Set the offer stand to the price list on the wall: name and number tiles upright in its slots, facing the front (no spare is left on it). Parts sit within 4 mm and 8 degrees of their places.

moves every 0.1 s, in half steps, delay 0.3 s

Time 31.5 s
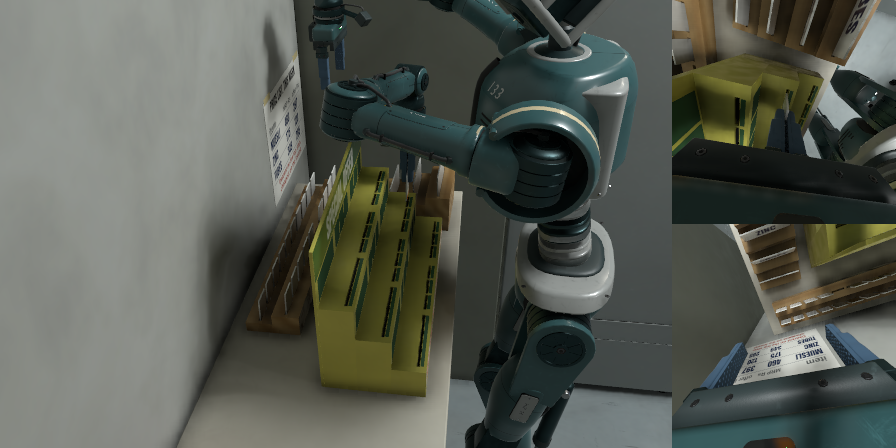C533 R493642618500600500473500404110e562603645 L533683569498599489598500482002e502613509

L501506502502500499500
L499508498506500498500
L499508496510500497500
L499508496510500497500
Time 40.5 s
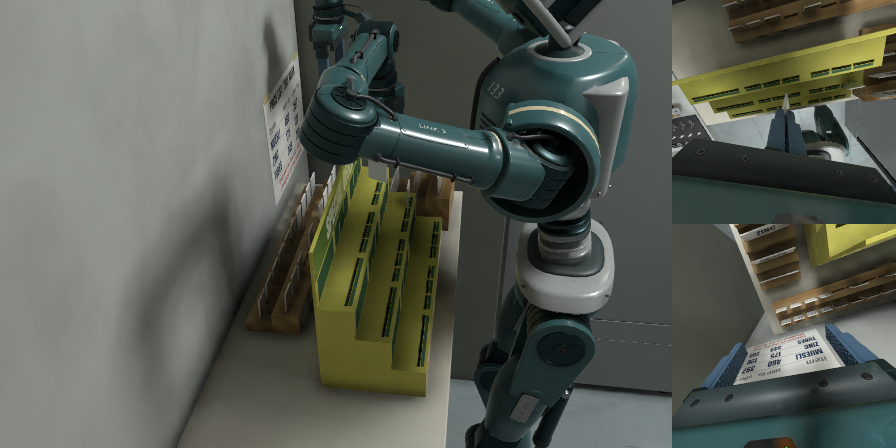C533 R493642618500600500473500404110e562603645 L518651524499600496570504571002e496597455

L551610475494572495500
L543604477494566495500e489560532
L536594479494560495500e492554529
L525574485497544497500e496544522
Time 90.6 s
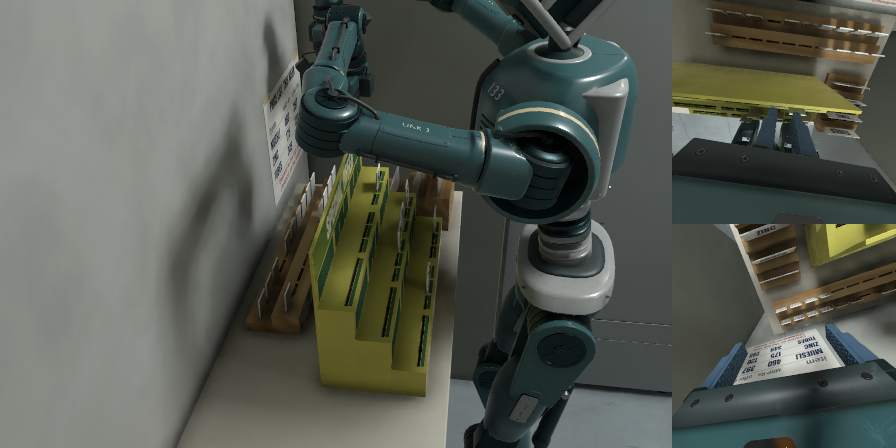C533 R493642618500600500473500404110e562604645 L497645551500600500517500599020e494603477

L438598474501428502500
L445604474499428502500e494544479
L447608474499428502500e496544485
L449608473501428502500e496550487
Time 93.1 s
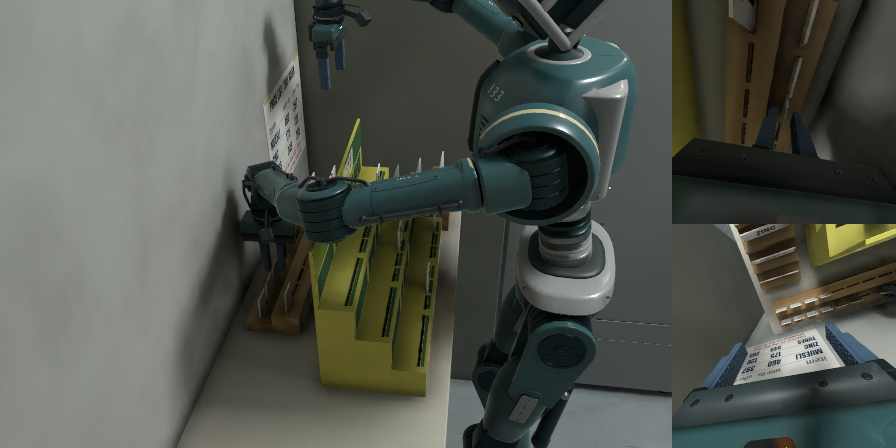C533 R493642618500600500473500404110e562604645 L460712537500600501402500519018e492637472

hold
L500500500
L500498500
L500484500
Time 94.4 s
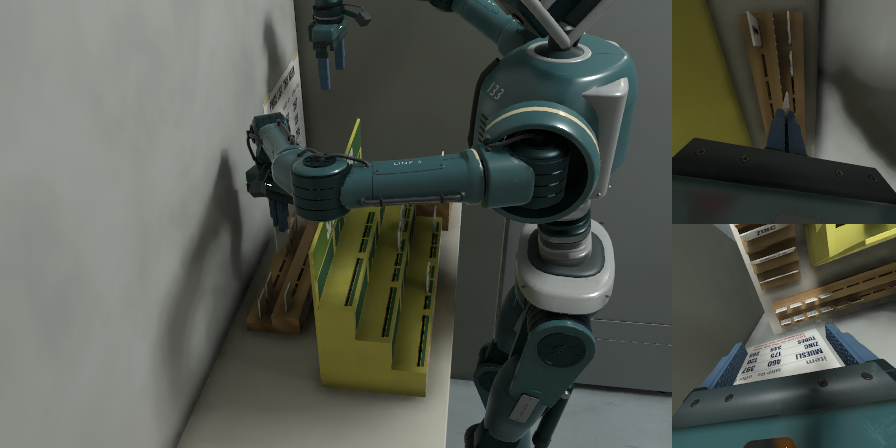C533 R493642618500600500473500404110e562604645 L468680537499600501421499562002e491619465

L544382495499568498500e508450493
L546384495500570500500e510452497
L550396494500568500500e512454497
L557410494499568498500
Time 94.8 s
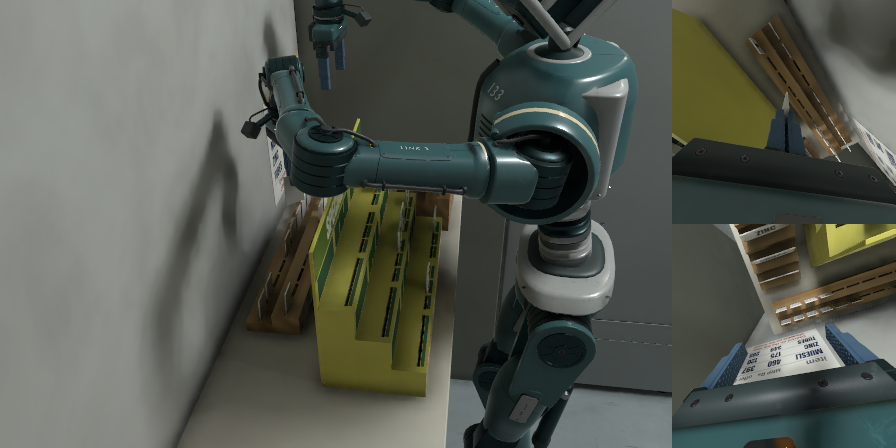C533 R493642618500600500473500404110e562604645 L477654536500600501463499593002e493607462

L568434491498570499500e513460494
L580462487496568499500e514462490
L588492487496568499500e507482490
L592520486498568499500e500504492
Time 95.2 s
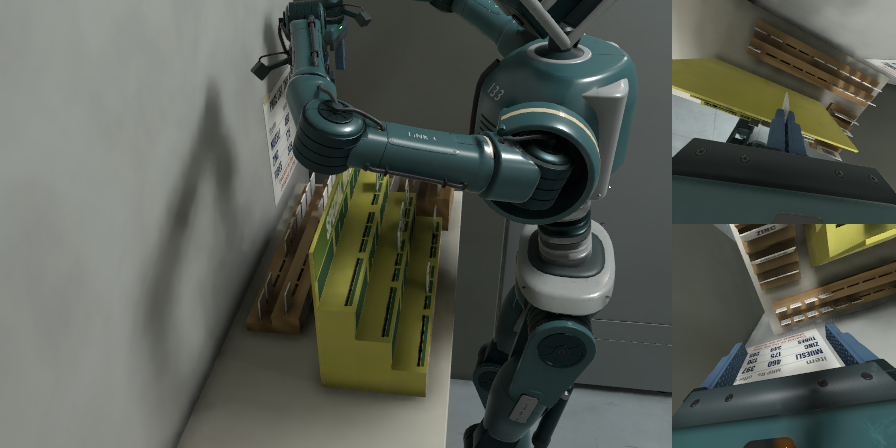C533 R493642618500600500473500404110e562604645 L490634534500600500516500599002e495597461

L588554487495568497500
L582578489495568497500
L578596490495568497500
L574604489495566497500e486548523
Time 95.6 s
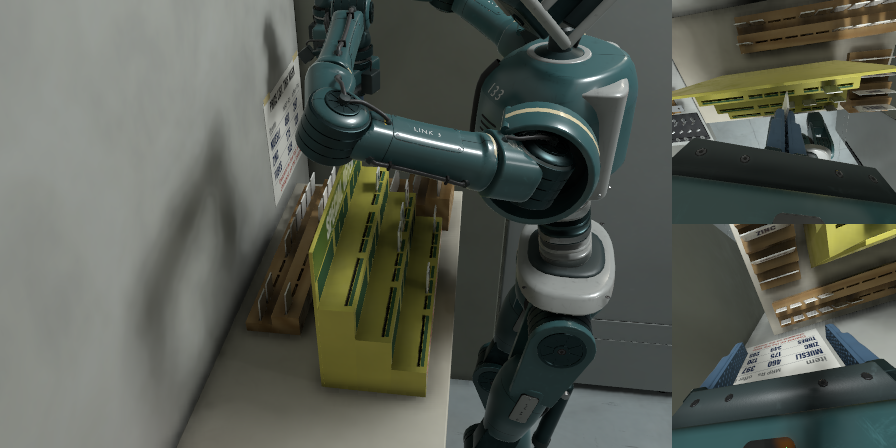C533 R493642618500600500473500404110e562604645 L510638531499600497563503577002e496597460

L569608488494564495500
L568610489494566495500
L564608490494566495500
L558608492494564495500
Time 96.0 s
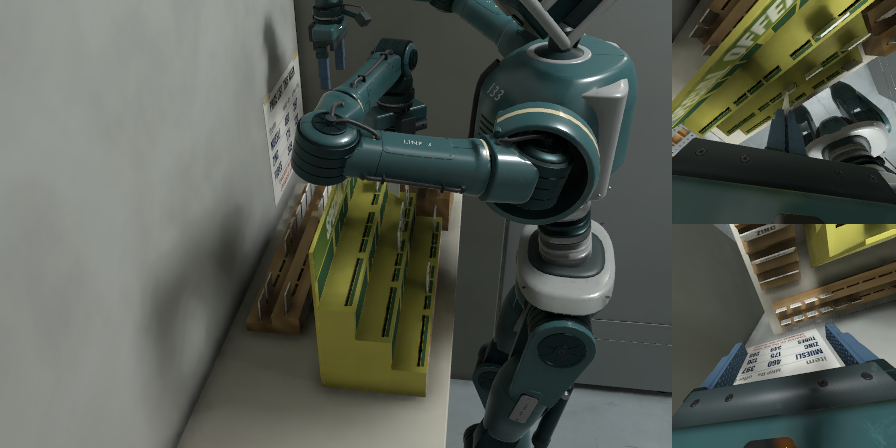C533 R493642618500600500473500404110e562604645 L526660528498600493593504536002e492608465

L541608492496552495500
L524600495497536497500
L512578497499518498500
L502554499
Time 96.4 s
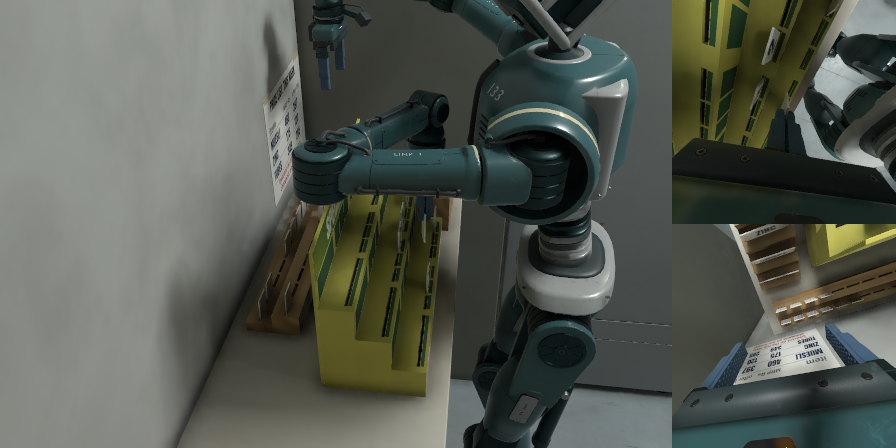C533 R493642618500600500473500404110e562604645 L538685526498599490599501490002e491624474

L500530500500500500500
L500512500
hold
hold
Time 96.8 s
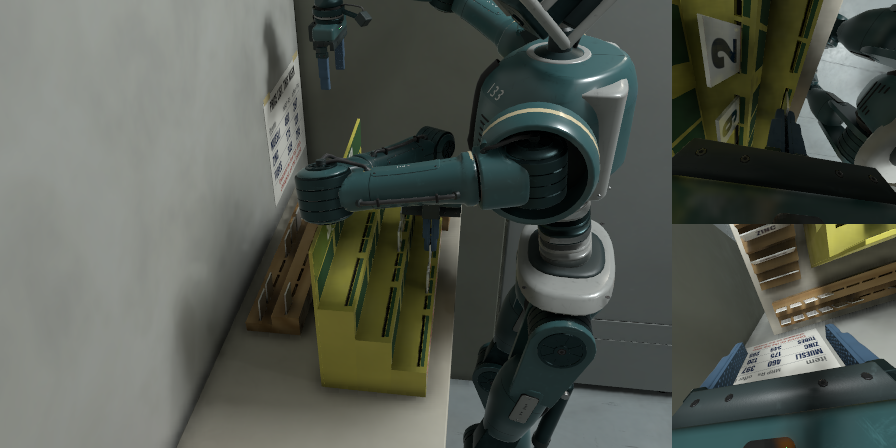C533 R493642618500600500473500404110e562604645 L540698526498599489598500482002e492631476

hold
L498502499
L498508499
L498510501498502501500
L501508502
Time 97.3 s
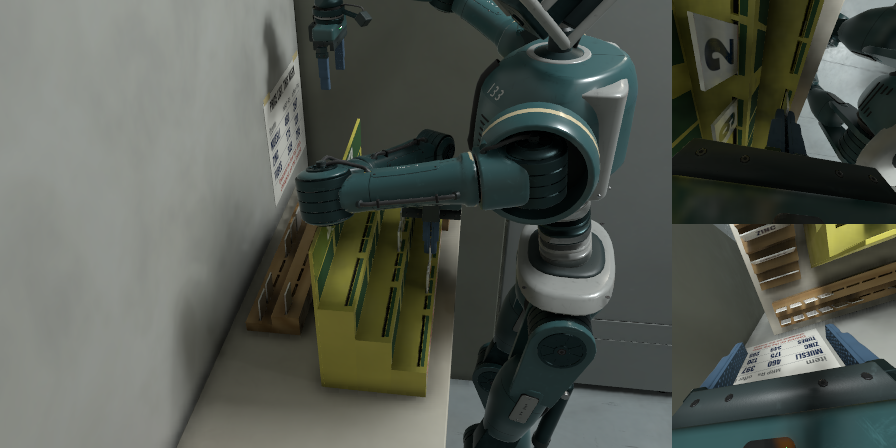C533 R493642618500600500473500404110e562604645 L539698526498599489598500482002e492632476

L501506504
L501506502504500499500
L499508498506500498500
L499510496508500500500
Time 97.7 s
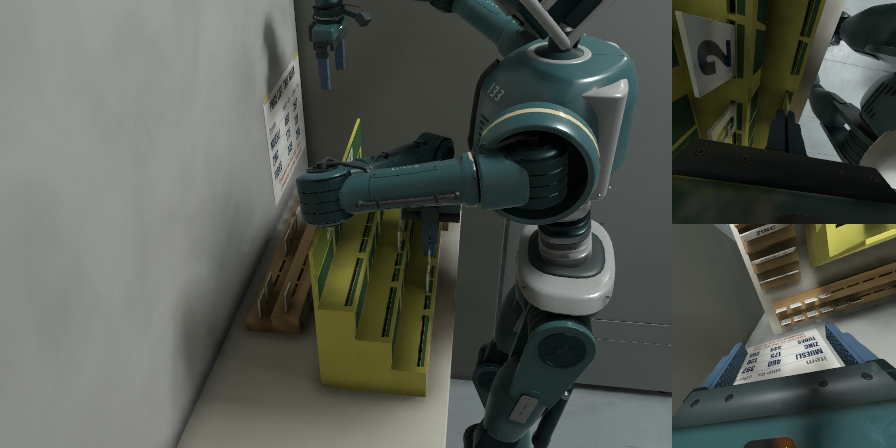C533 R493642618500600500473500404110e562604645 L539700526498599489598500481002e492633477

L499508496510500499500
L498508494510500497500
L498508494510500497500
L499510496
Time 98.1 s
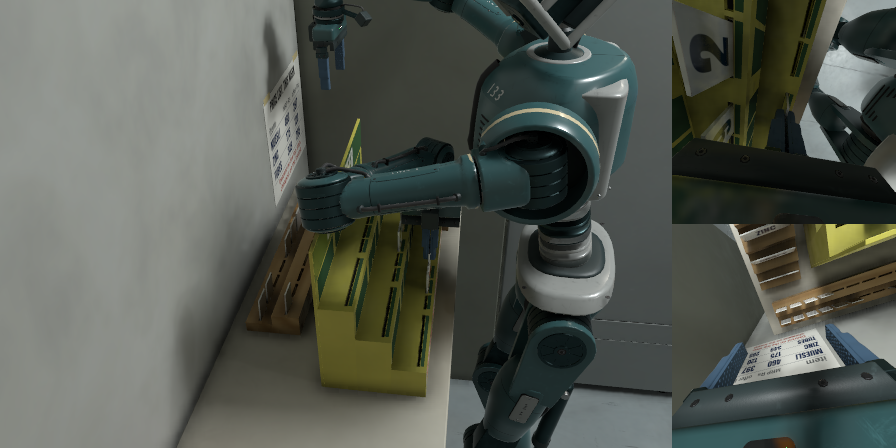C533 R493642618500600500473500404110e562604645 L539702526499600495598500481002e492634472

L499510498
L500512500500500500500
L500500500
hold
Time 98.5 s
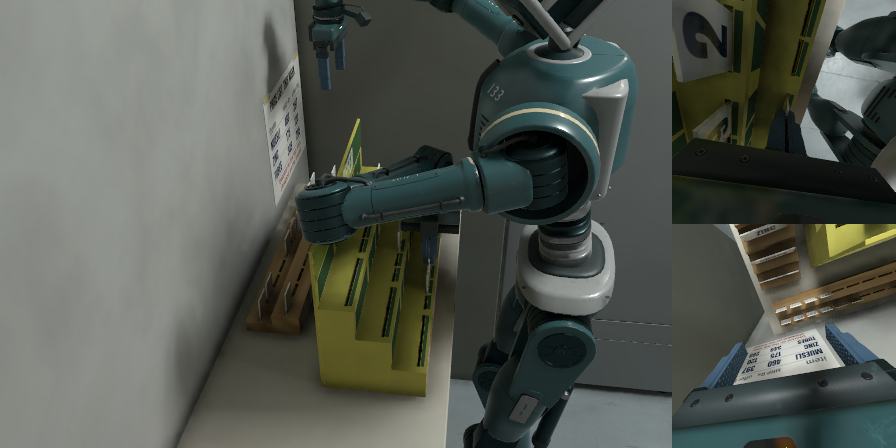C533 R493642618500600500473500404110e562604645 L539704525500600500598500481002e492635468

hold
hold
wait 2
L500500500500500500518
hold
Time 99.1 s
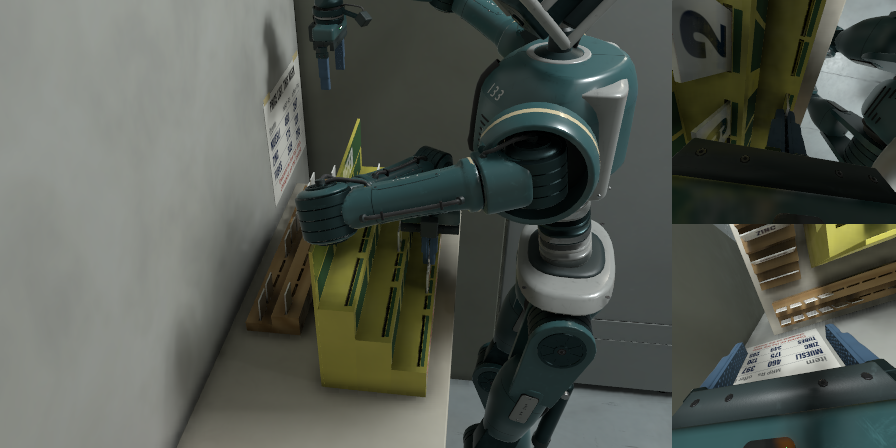C533 R493642618500600500473500404110e562604645 L539704525500600500598500481002e492635468

hold
hold
L500498500
L500478500
L498450501500494500500
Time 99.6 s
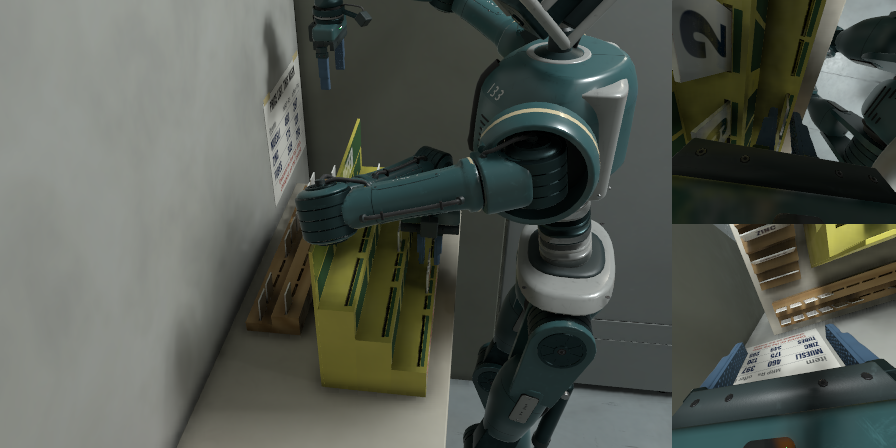C533 R493642618500600500473500404110e562604645 L539704525500600500598500481020e492635468

L487422499500472500500
L474402497500446500500
L458394498500432500500
L446390499500428500500
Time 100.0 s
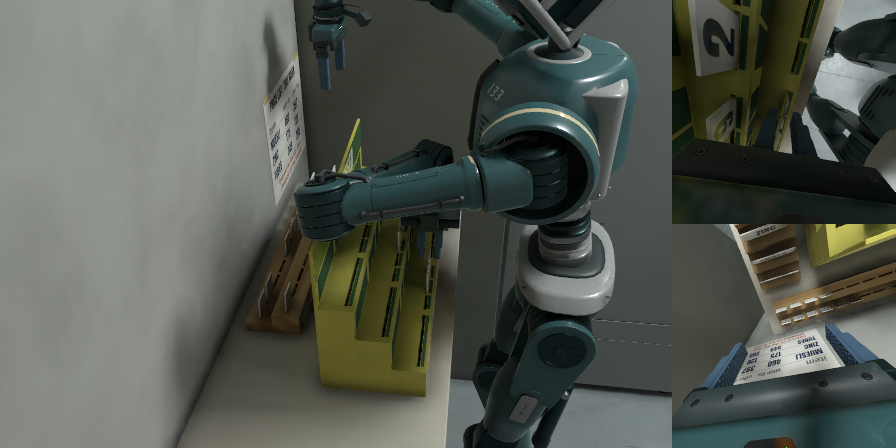C533 R493642618500600500473500404110e562604645 L539696525500600500599500485020e491629467

L435394500500426500500
L427398500500426500500
L421402500500426500500
L417406501500426500500e515444473
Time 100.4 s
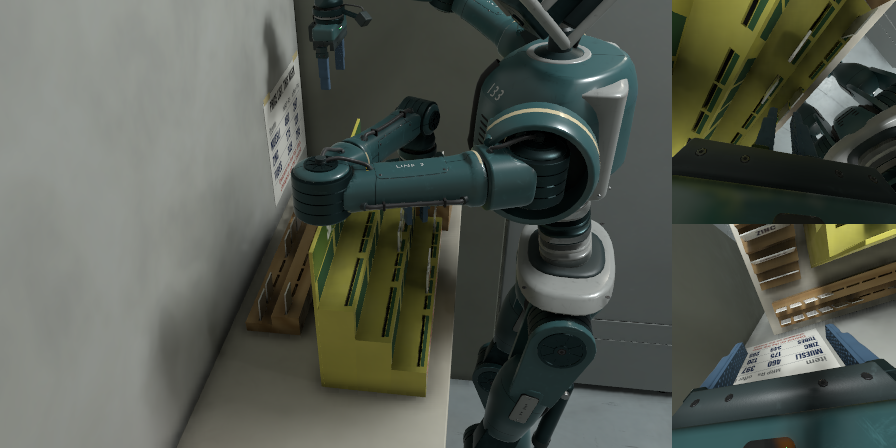C533 R493642618500600500473500404110e562604645 L529673524500600500594500535020e492616458

L409418503500426500500
L403432503500426500500
L393466504500426500500
L387502504500428500500
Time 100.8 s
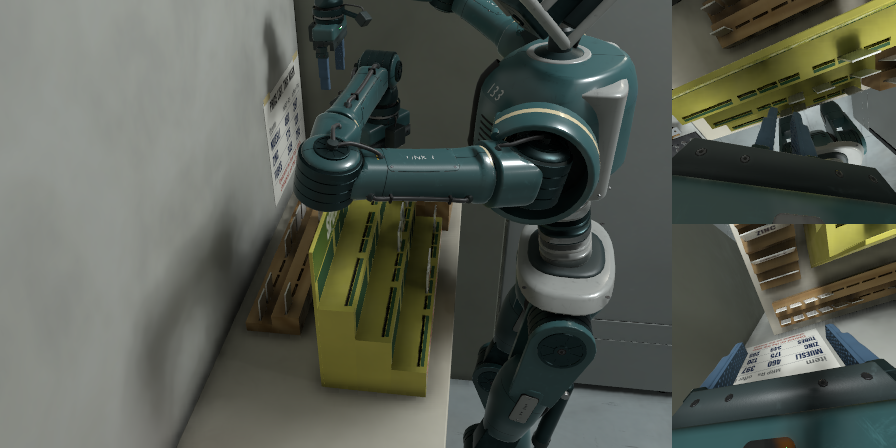C533 R493642618500600500473500404110e562604645 L511651525500600500560500580020e495605451

L401542502498428501500e495512506
L421572500499428502500e494524502
L435592498499428502500e492536502
L443602496501428502500e492542502
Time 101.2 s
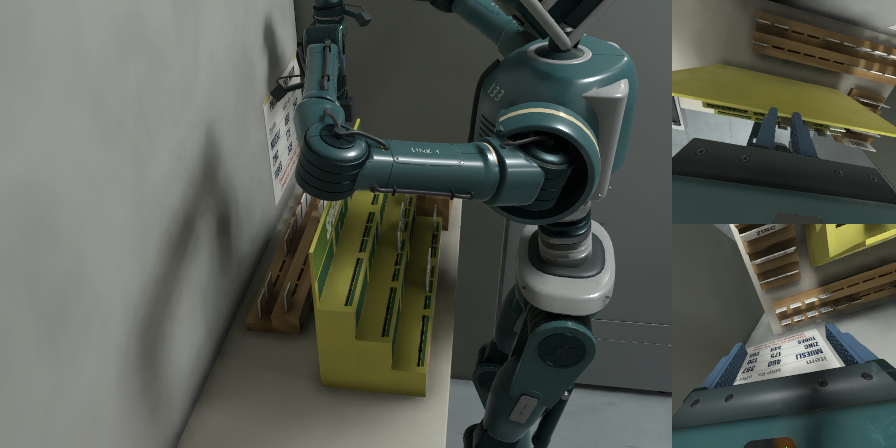C533 R493642618500600500473500404110e562604645 L488646526501600500507499600020e495605452

L449606496501428502500e493544504
L451610495501426502500e493548506
L453610495499428502500e495550510
L455610494499428502500e493550519
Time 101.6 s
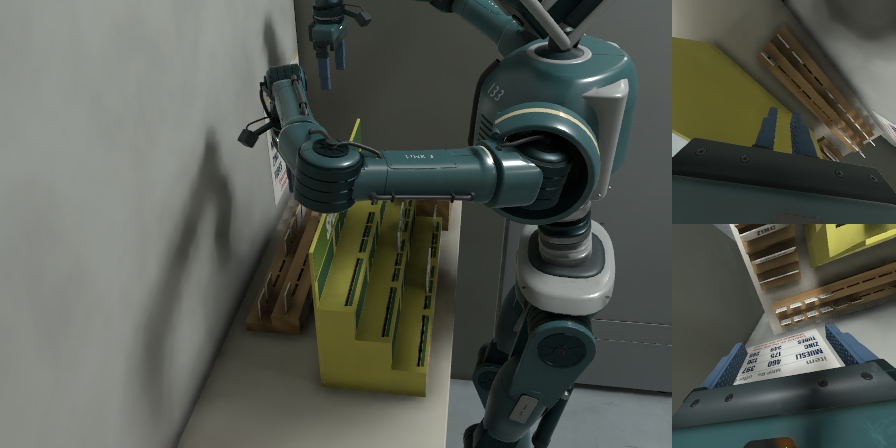C533 R493642618500600500473500404110e562604645 L474666525501600500453500588020e493614453

L457608496501430502500e495552524
L462602497501434502500e497552526
L472584498501452502500e498542523
L484564501501472502500
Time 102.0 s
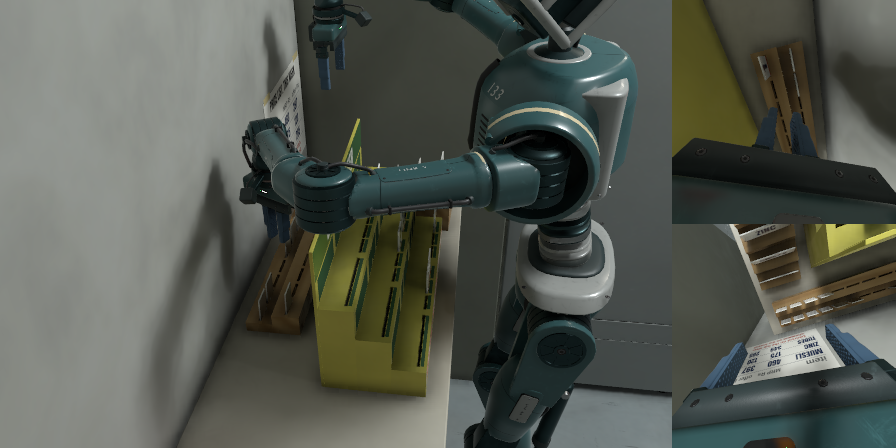C533 R493642618500600500473500404110e562604645 L463690524500600500413500550020e492625456

L492538502500486500500
L496514501
L498504501
L500502500501500502500
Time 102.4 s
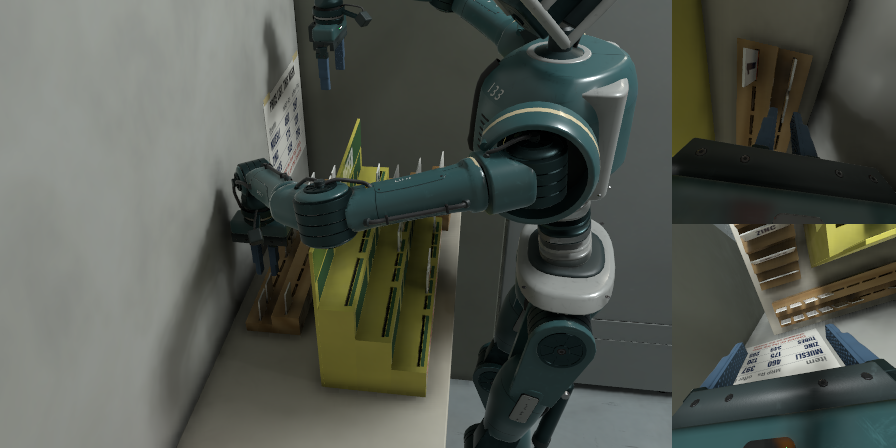C533 R493642618500600500473500404110e562604645 L458706524500600500402500520020e492632461

hold
hold
hold
L501510502502500499500
